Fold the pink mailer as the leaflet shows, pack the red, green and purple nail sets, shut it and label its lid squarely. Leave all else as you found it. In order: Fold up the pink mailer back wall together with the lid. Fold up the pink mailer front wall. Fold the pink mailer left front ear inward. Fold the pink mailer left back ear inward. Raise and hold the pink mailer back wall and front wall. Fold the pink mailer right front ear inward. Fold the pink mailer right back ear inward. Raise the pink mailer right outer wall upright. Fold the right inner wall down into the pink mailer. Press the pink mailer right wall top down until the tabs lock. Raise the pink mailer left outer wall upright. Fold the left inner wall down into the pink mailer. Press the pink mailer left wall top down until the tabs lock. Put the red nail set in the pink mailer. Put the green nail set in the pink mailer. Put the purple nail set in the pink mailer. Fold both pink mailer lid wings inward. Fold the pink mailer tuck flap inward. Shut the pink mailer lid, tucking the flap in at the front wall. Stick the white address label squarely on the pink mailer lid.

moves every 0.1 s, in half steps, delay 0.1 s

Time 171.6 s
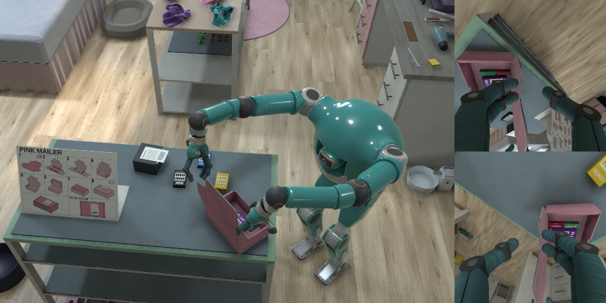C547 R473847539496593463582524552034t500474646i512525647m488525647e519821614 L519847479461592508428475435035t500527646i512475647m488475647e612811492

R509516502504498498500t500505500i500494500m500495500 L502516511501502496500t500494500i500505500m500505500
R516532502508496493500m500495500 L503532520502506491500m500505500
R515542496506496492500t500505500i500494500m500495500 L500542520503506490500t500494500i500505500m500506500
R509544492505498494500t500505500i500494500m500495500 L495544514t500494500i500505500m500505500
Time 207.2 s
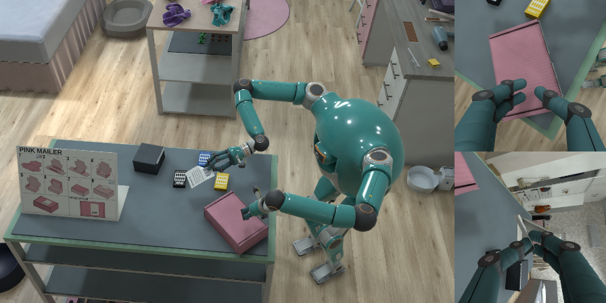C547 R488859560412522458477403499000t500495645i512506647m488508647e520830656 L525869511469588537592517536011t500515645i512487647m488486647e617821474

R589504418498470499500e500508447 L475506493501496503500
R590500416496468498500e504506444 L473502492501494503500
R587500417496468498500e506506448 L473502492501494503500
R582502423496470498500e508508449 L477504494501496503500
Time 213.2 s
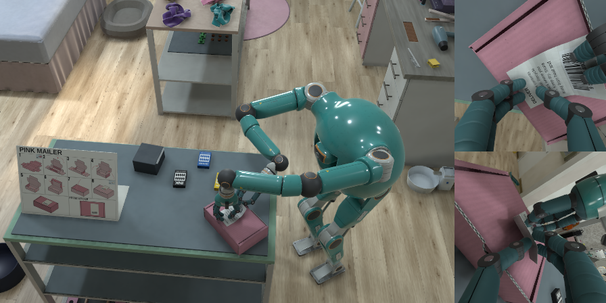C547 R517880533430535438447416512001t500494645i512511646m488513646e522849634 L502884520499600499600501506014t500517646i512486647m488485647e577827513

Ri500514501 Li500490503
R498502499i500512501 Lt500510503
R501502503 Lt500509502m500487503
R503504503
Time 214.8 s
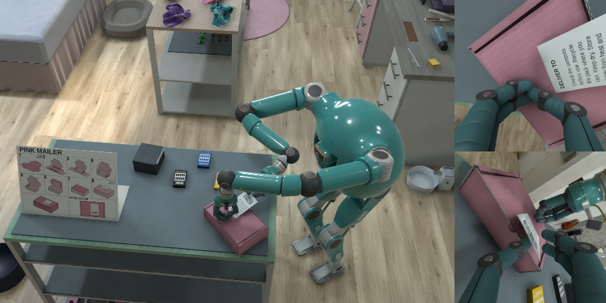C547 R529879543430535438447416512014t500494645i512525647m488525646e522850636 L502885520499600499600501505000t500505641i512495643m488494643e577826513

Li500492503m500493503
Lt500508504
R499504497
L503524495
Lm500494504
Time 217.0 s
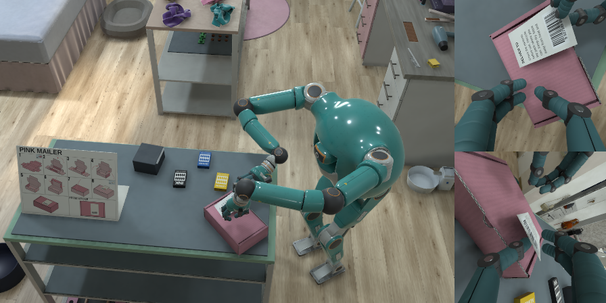C547 R517879543430536438447416512014t500494645i512525647m488525646e521848643 L509872512484597520598513516011t500515645i512486647m488486647e593821491

hold
hold
hold
R501500503
hold
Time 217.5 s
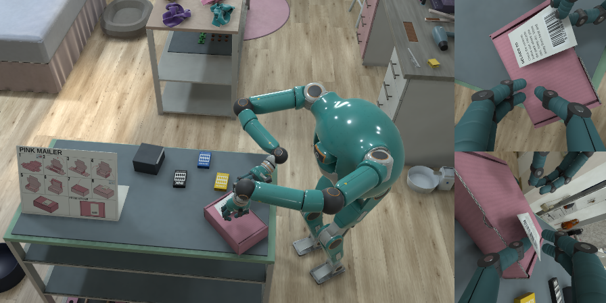C547 R517879543430536438447416512014t500494645i512525647m488525646e521848643 L509873512484597520598513516011t500515645i512486647m488486647e593821491

hold
hold
R501500489500496500500
R501500478500492500500
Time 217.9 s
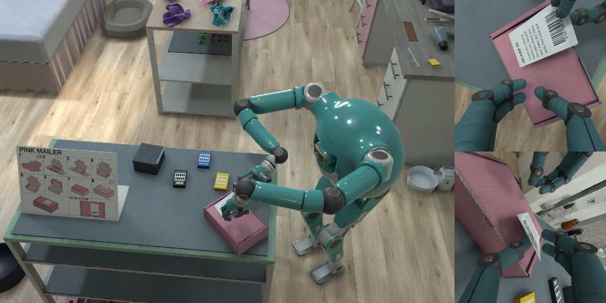C547 R517879543430536438447416512014t500494645i512525647m488525646e521848643 L509873512484597520598513516011t500515645i512486647m488486647e593821491

R502500472500490500500
R501500474500490500500
R503500475500490500500
R502500477500490500500e502496492
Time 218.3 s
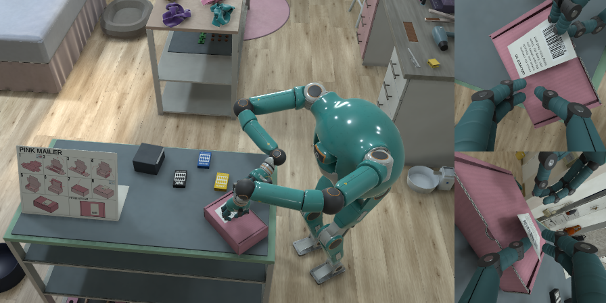C547 R517879537435536433446416508014t500494645i512525647m488525646e521848642 L509873512484597520598513516011t500515645i512486647m488486647e593821491

R503500484e501494494
Re499496497
R500502500
hold
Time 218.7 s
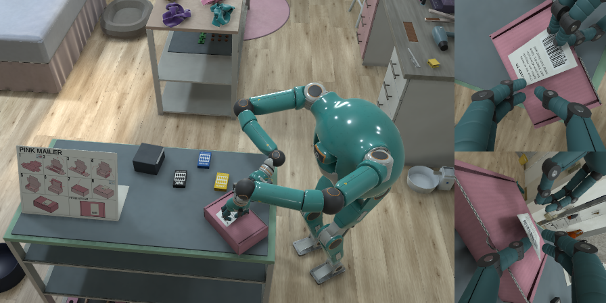C547 R518879534437536431446416506014t500494645i512525647m488525646e521847640 L509873512484597520598513516011t500515645i512486647m488486647e593821491

hold
hold
hold
L485516513490504493500
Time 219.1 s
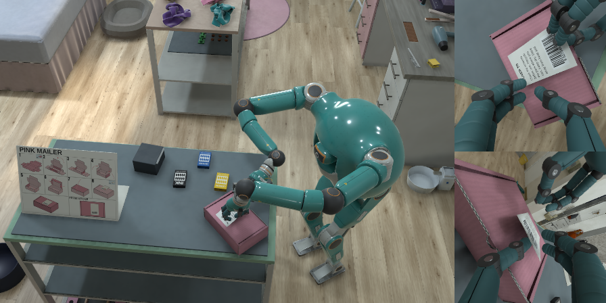C547 R518879534437536431446416506014t500494645i512525647m488525646e521847640 L509873512484597520598513516011t500515645i512486647m488486647e593821491

L470532528480508486500
L464538534477510483500
L469538530476510485500
L480538519481508489500
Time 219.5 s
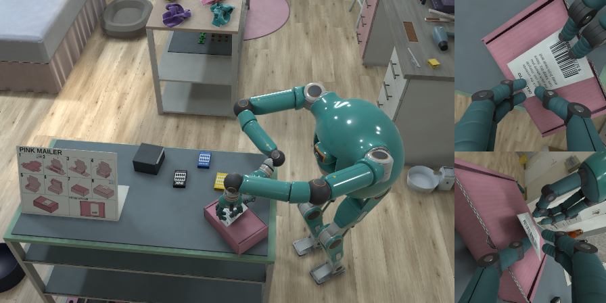C547 R518879534437536431446416506014t500494645i512525647m488525646e521847640 L503879517495600508600505508011t500515645i512486647m488486647e583823503

L491536511487504494500e481512537
L497532503e494506513
L499522502497500501500e498506499
L500524500
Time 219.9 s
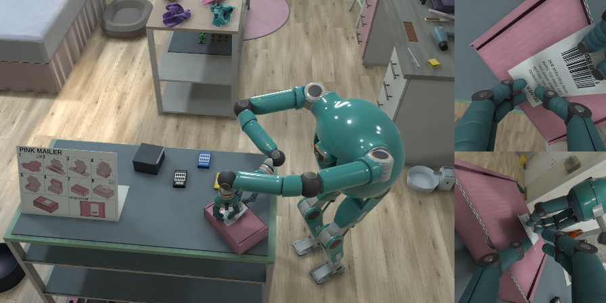C547 R518879534437535431446416506014t500493645i512525647m488525646e521847640 L502884519498600500600502506011t500515645i512486646m488487646e577825512

hold
Lm500498501
Lt500500501
R498500499501500498500
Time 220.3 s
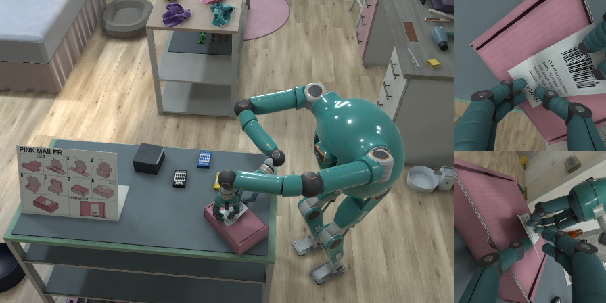C547 R518879534437536431446416506014t500493645i512525647m488525646e521847640 L502884519498600499600502506011t500515645i512486646m488487646e577825512

R498502499507500490500
R498504499515500481500 Lt500501502
R498504499521500474500
R498504499522500472500e499462493 Lm500497501
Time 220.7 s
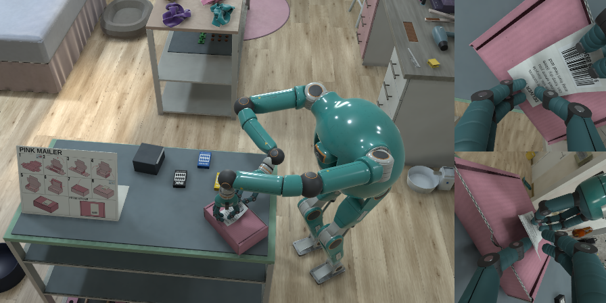C547 R518880535441546434438421500014t500494645i512525647m488525646e521845640 L502884519498600499600502506011t500514645i512486646m488487646e577826512

R498504499521500474500
R500506500521500474500
R500506500519500473500
R500504500518500475500e503474488 Lt500502502
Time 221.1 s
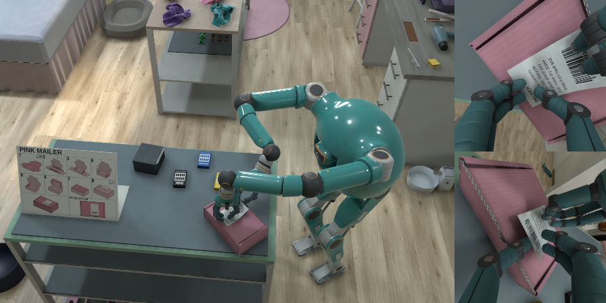C547 R519882535452567443424436489014t500494645i512525648m488525646e521838638 L502884519498600499600502506011t500514645i512486646m488486646e577826512

R500504500512500484500
Lt500503502i500500501
hold
hold
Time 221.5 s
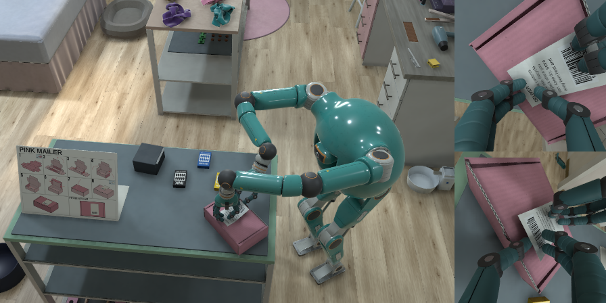C547 R519882535459575448418444485014t500494645i512525648m488525646e521835637 L502884519498600499600502506011t500514645i512486647m488486646e577826512

R496500498t500479500i500498499m500498500 Lm500498501
R494498499t500475499
R495496497t500475498 Lt500503501m500499501
R501496498500498500500t500487500 Li500499500
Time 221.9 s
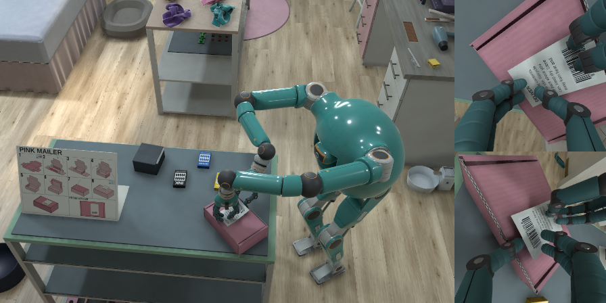C547 R518882535459575448418444485029t500478645i512523647m488524646e521835637 L502884519498600499600502506012t500515646i512487647m488485647e577826512

R494498499t500496501
R490500498t500500502 Lt500503502m500501500
R490500498t500501502
R490498498t500502501
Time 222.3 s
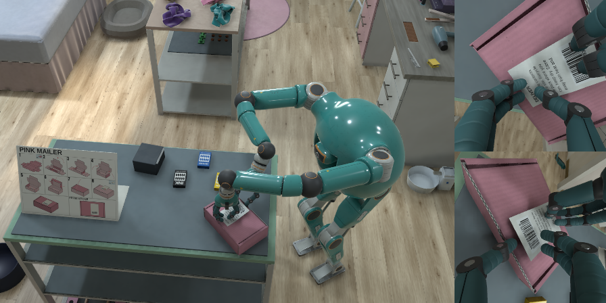C547 R517881535459575448418444485035t500472645i512523647m488523646e521834637 L502884519498600499600502506012t500515645i512487647m488485647e577826512

R490496498t500503500
R490496498t500503500 Lt500504502
hold
Rt500502500 Lm500502500
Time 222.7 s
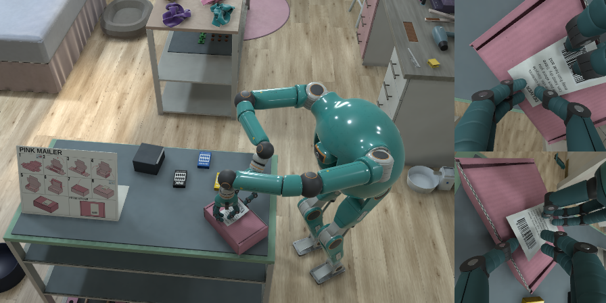C547 R516880535458574448419444485032t500475646i512523647m488523646e521834637 L502884519498600499600502505012t500515645i512486647m488485647e577826512

hold
hold
hold
hold
R497502497
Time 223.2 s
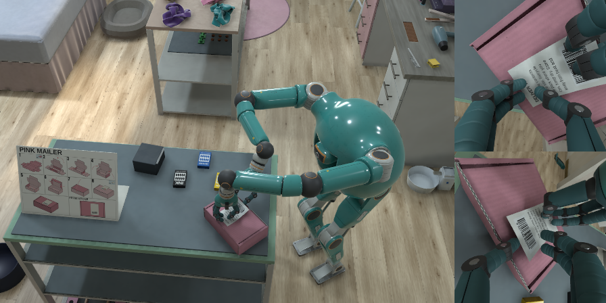C547 R516880535458574448419444485030t500476646i512523647m488523646e521834637 L502884519498600499600502505012t500515645i512486647m488485647e577826512

Lt500504502m500502499
R496502498
hold
Lm500502499
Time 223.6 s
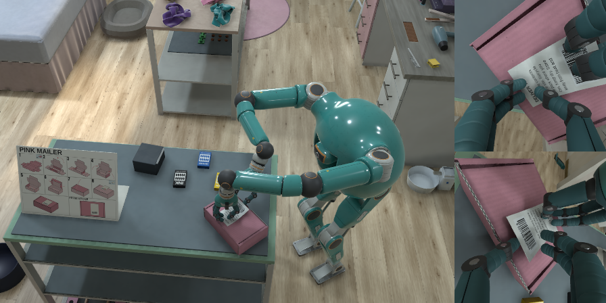C547 R516880535458574448419444485030t500476646i512523647m488523646e521834637 L502884519498600499600502506012t500515645i512486647m488485647e577826512

hold
R500502500 Lm500503499
R502502501
R503502503
R503500503
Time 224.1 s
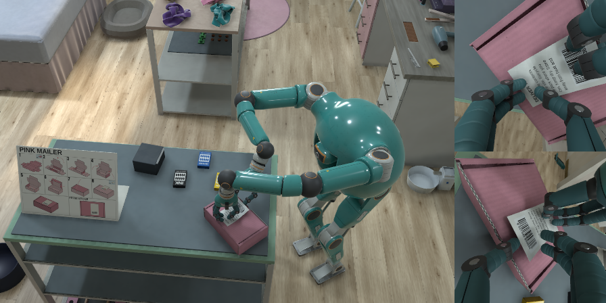C547 R517880535458574448419444485030t500476646i512523647m488523646e521834637 L502884519498600499600502506012t500515645i512486647m488485647e577826513

Lt500505502
hold
hold
R512496521
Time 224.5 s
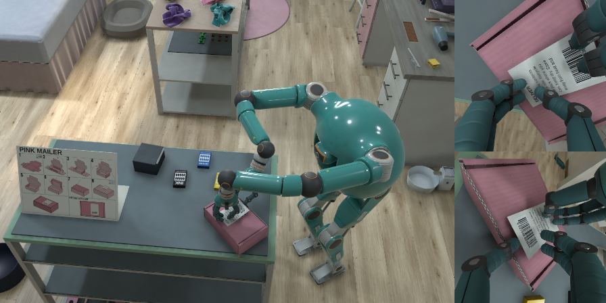C547 R517880535458574448419444485030t500476646i512523647m488523646e521834638 L502884519498600499600502506012t500515645i512486647m488486647e577826513

R525488542
R512480556
R489476557e497476558
R479474556 Lt500505503
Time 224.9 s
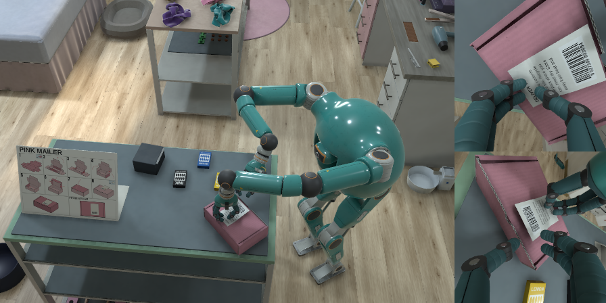C547 R520876545458574448419444485030t500476646i512523647m488523646e520832644 L502884519498600499600502506012t500515645i512486646m488486647e577826513

R477470555 Lm500503500
R476472557 Li500499500
R474472556 Lt500505503
R477472555
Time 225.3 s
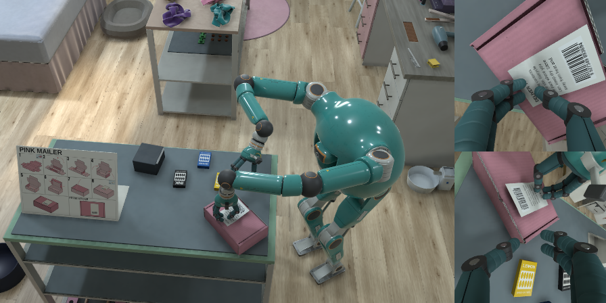C547 R515870558458574448419444485030t500476646i512523647m488523646e521828659 L502884519498600499600502506012t500515646i512486647m488486647e577825513

R478474552e514476561 Lm500503499
R485484533e510482540
Lt500505502
Li500501500
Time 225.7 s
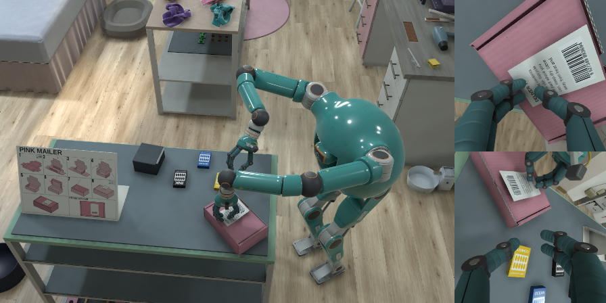C547 R512865567458574448419444485030t500476646i512523647m488523646e523824670 L502884519498600499600502506012t500515646i512485647m488486647e577826513

Lm500504498
L500522500
L499504502
L503486503502498501500m500503499
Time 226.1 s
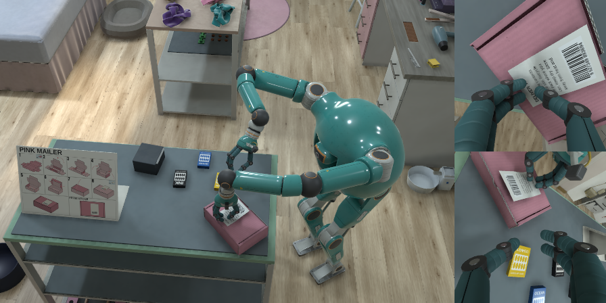C547 R512865566458574448419444485030t500476646i512523647m488523646e523824670 L502884519498600499600502506011t500515646i512486646m488488646e577826513

R498500499 L512474512502494501500m500498501
L524470520501490498500t500499499
L531486528502490496500t500496498
L532502526501490498500
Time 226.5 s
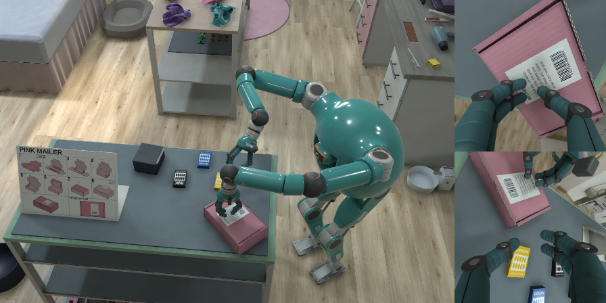C547 R512865566458574448419444485030t500476646i512523647m488523646e523824670 L505879522499600499599501511014t500518647i512486646m488487646e579822510

L520508514501494498500m500499500
L506504505
hold
hold
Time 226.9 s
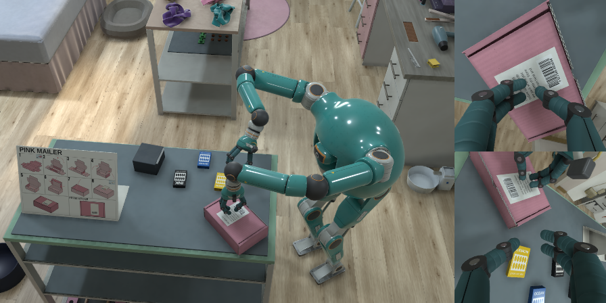C547 R512865566458574448419444485030t500476646i512523647m488523646e523824670 L509880525500600500599500514012t500516646i512486646m488486646e581821506

L499508497t500504500i500495500m500496500e502498501
L497516497t500507500i500493500m500493500
L496518498t500506500
L498520499i500496500
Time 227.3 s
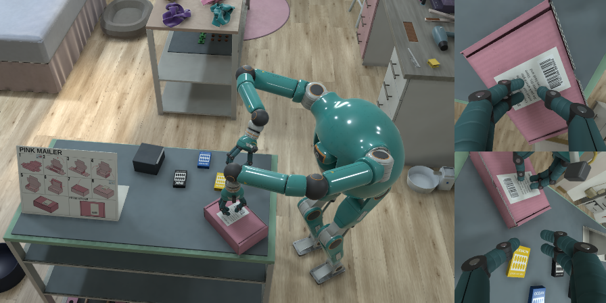C547 R512865566458574448419444485030t500476646i512523647m488523646e523823670 L508882525500600500599500514021t500520646i512482646m488482646e581821507

L499518497
L500518500
L500518500
L502522501
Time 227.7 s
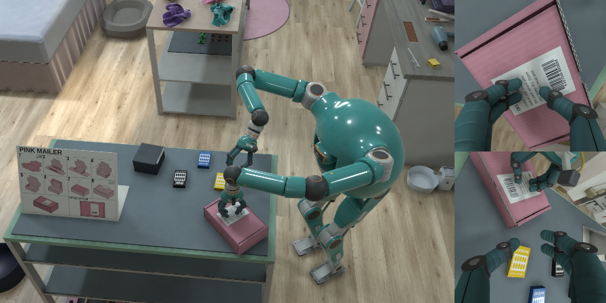C547 R512865566458574448419444485030t500476646i512523647m488523646e523823670 L508885524500600500599500514025t500522646i512480646m488480646e581823507

L502526501m500498501
L502522501i500499501
L504502502
L510482507
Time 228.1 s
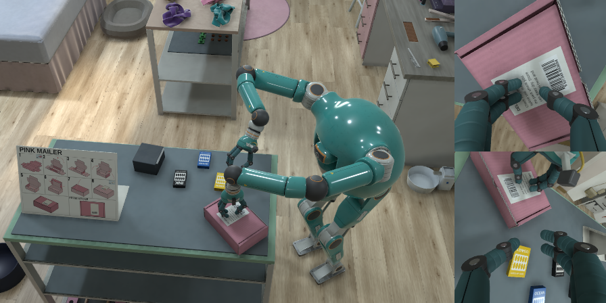C547 R512865566458574448419444485030t500476646i512523647m488523646e523824670 L508885524499600499599501514025t500522645i512479646m488480646e581823506

L524476520m500499501
L535484529e520472481
L530506525m500501500e517488482
L516524512e508504488
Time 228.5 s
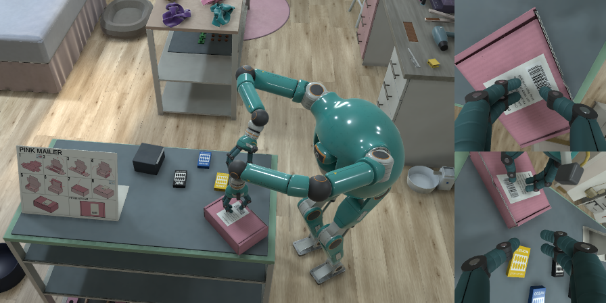C547 R512865566458574448419444485030t500476646i512523647m488523646e523823670 L514882529500600500599500514027t500522646i512479647m488478647e583819504

L505532504
L502530501
L502524501
L503518499501500498500i500499500
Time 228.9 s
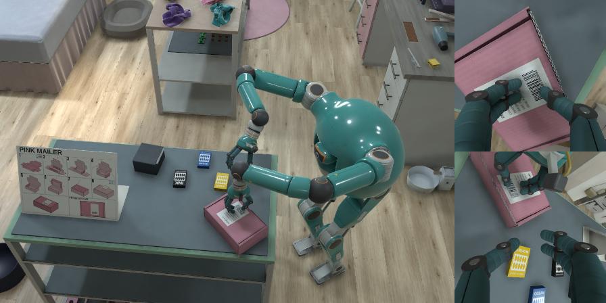C547 R512865566458574448419444485030t500476646i512523647m488523646e523823670 L515885530499600499599501514025t500522645i512479646m488480646e584820502

L505486494504498500500m500499501
L510450487510496502500
L519430473516492509500
L530438463521488516500
